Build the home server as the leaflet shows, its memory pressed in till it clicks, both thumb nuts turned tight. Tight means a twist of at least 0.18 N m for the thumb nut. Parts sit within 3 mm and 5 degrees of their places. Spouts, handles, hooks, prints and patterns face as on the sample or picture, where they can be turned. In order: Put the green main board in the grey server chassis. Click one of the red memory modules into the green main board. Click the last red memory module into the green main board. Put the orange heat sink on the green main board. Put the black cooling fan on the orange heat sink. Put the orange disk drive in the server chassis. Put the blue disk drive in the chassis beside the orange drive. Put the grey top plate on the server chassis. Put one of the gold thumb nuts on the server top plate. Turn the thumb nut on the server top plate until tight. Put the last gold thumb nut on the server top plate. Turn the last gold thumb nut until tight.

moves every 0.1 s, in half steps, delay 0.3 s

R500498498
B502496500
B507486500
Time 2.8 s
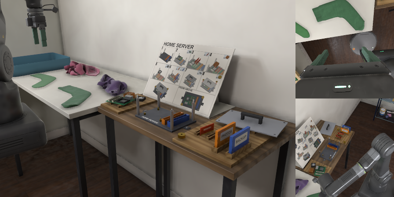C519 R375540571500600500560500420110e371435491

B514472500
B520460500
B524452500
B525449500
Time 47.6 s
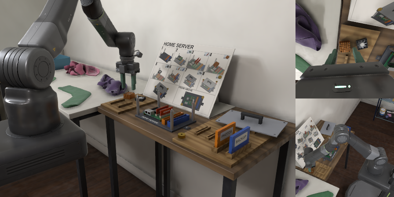C519 R475595571500600500582500443051e440469518

R500518496
R500526496
R500526498500500500496
R500520498
R500514498
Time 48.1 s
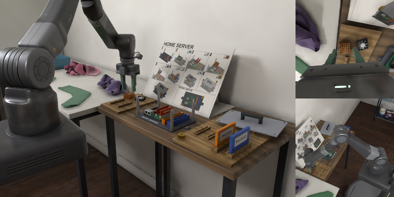C519 R475599571500600500582500443051e441471520

R500506498
R500500498500500500496
hold
R500498498500500500496
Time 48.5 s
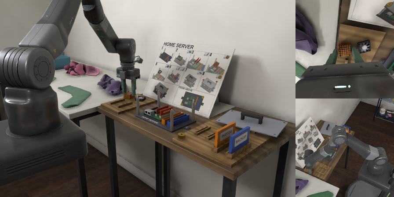C519 R475603571500600500582500443047e441473521

hold
R500498498500500500496
hold
R498498498500500500496
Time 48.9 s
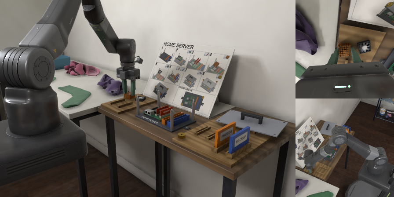C519 R475603571500600500582500443039e441473521

hold
R500498498500500500505
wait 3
R498482496
R498464492
R501456478500496500500
R504458460500488500500
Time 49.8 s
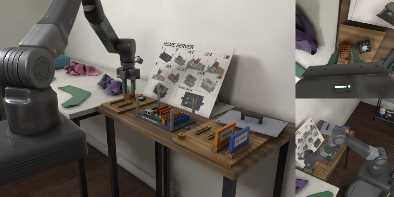C519 R475602571500600499582500443039e441472521

R510462436500472500500
R519466417500454500500
R530472408500442500500
R538476406500434500500
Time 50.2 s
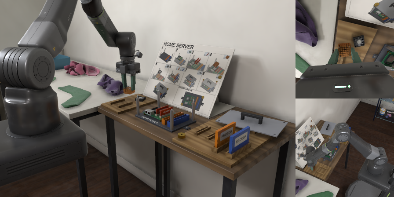C519 R476593563500600500588500453039e441464513

R546480409500430500500
R553484411500430500500
R561488415498430500500
R567494422498430498500
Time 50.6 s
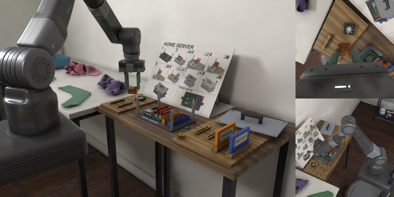C519 R484588543500600500600500499039e445456502

R568504432500436498500
R565514444500444500500
R555526459500460500500
R540536474500476498500
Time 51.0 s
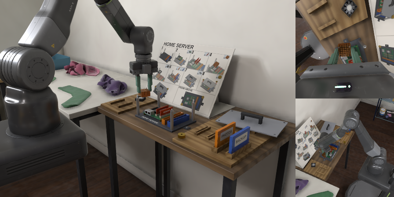C519 R499587526500600500588500548039e454454494

R521536487
R506532494500496500500
R500518498
hold
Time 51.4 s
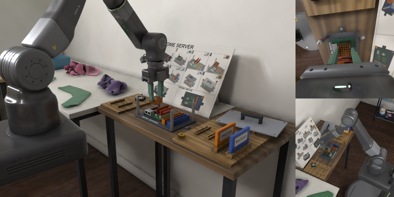C519 R508594520500600500576500565039e463459494

hold
hold
hold
hold
hold
